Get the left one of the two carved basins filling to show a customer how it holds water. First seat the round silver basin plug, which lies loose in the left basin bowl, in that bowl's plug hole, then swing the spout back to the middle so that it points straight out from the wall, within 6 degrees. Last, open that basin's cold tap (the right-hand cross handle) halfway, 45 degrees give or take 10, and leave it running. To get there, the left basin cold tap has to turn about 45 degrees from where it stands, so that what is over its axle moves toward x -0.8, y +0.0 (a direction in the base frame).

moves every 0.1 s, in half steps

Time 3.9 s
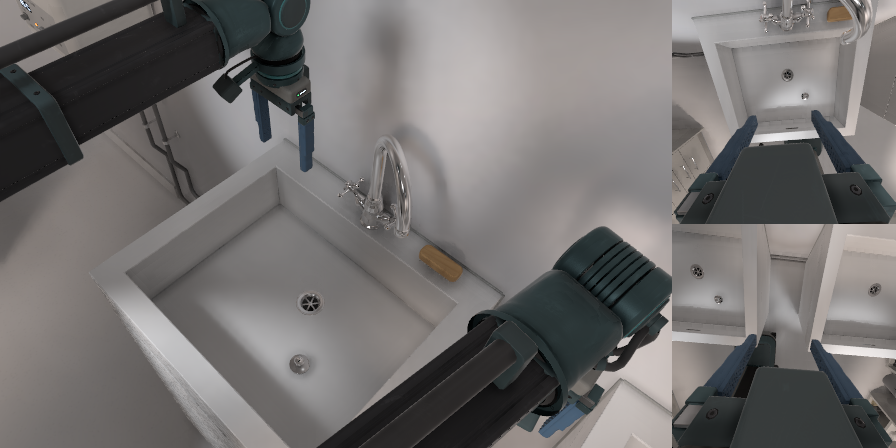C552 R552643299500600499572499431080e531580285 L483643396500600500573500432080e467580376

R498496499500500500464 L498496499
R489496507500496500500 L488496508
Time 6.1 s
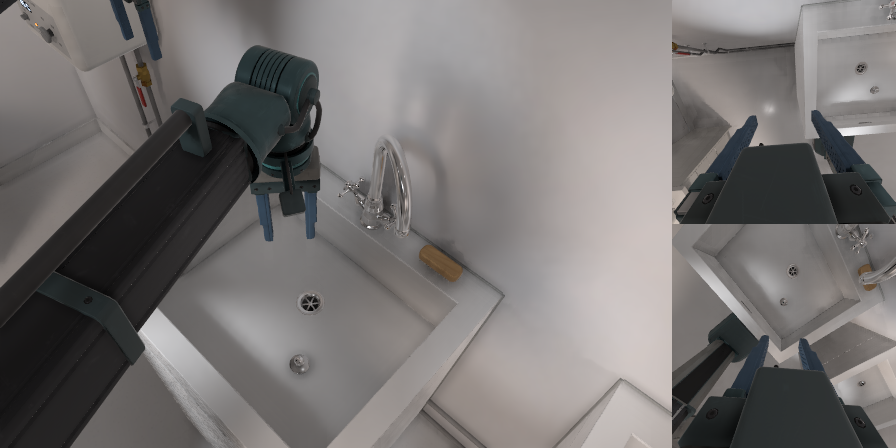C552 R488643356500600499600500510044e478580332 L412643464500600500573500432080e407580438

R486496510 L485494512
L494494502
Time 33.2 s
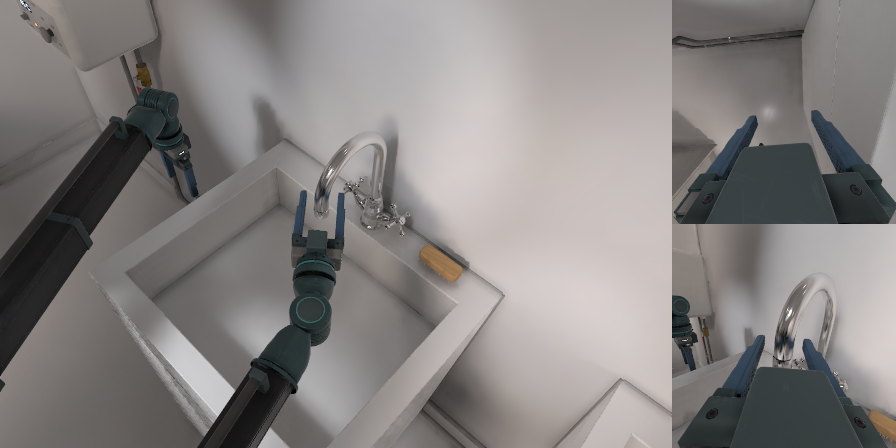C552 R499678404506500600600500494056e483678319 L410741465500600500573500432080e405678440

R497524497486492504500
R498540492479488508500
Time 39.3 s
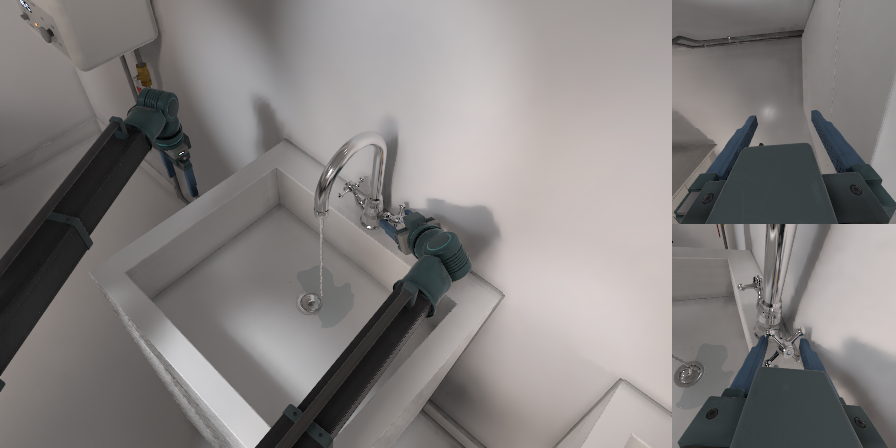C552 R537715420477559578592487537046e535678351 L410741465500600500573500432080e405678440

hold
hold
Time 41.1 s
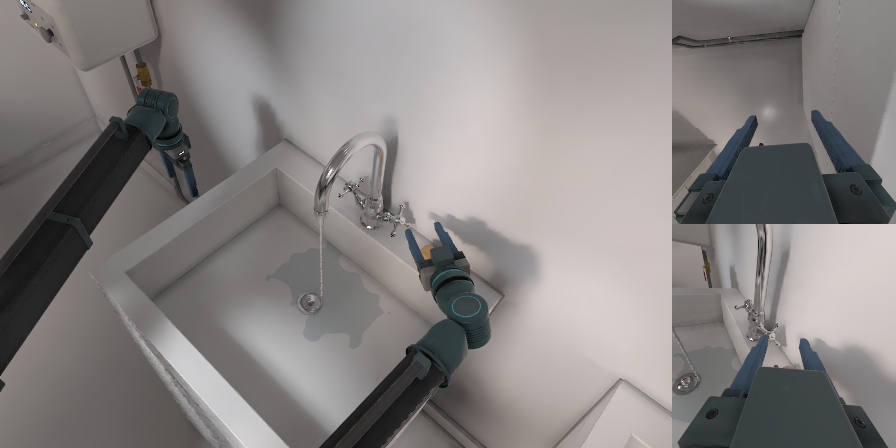C552 R547698400487532594597484519046e537678324 L410741465500600500573500432080e405678440

hold
hold
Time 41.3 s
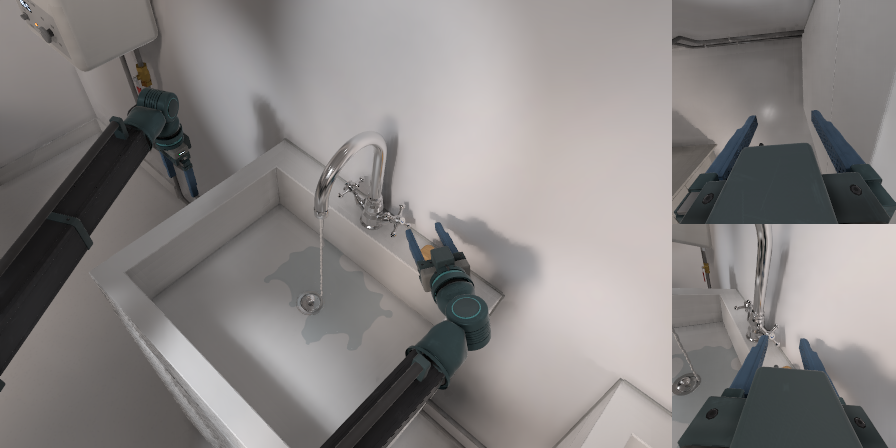C552 R547698400487532594597484519046e537678323 L410741465500600500573500432080e405678440

hold
hold
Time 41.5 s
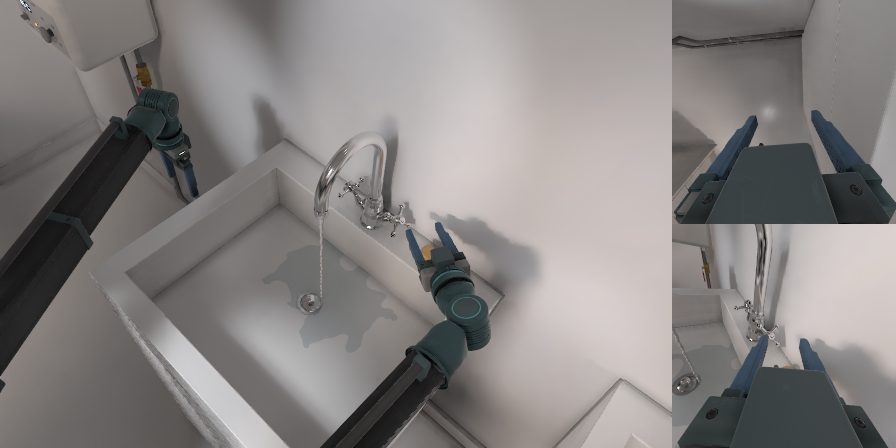C552 R547698400487532594597484519046e537678323 L410741465500600500573500432080e405678440

hold
R499496498
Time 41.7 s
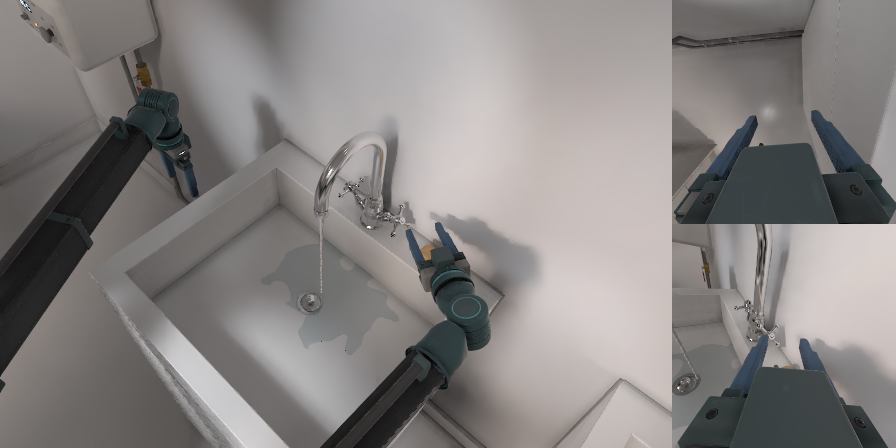C552 R547698400487532594597484519046e537678323 L410741465500600500573500432080e405678440

hold
hold
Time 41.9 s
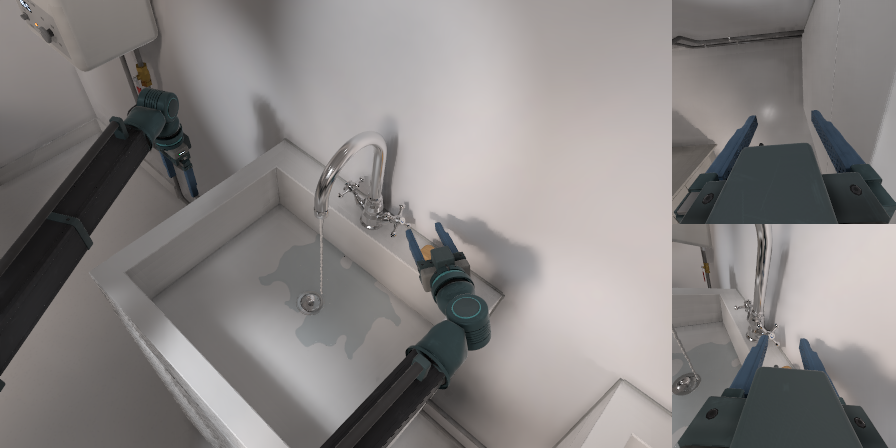C552 R547698400487532594597484519046e537678323 L410741465500600500573500432080e405678440

hold
hold
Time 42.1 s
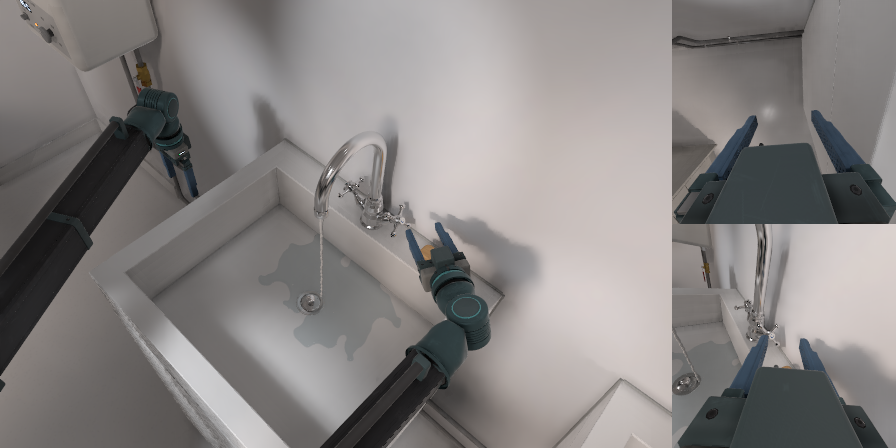C552 R547698400487532594597484519046e537678323 L410741465500600500573500432080e405678440

hold
hold
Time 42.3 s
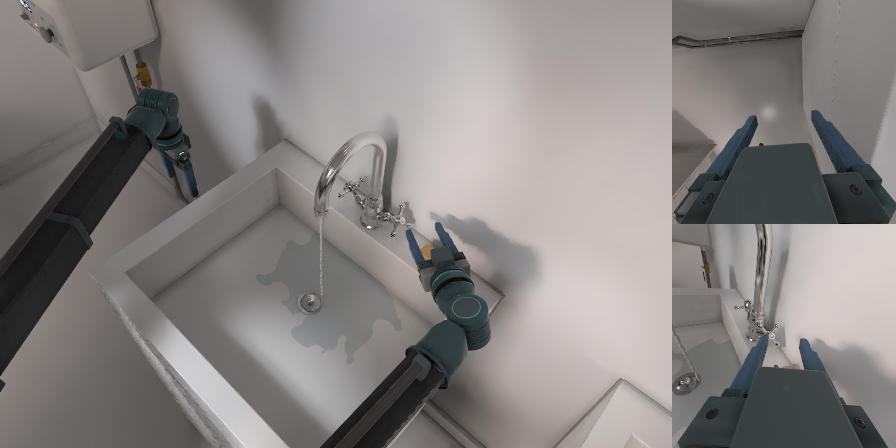C552 R547698400487532594597484519046e537678323 L410741465500600500573500432080e405678440

hold
hold
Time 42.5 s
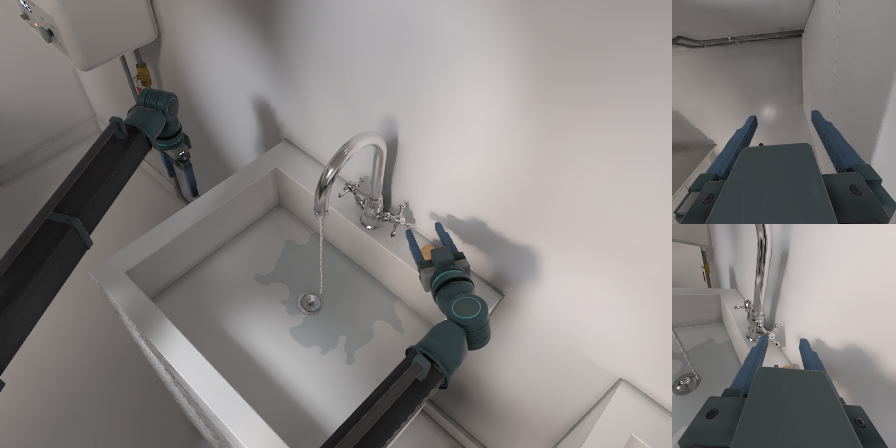C552 R547698400487532594597484519046e537678323 L410741465500600500573500432080e405678440

done
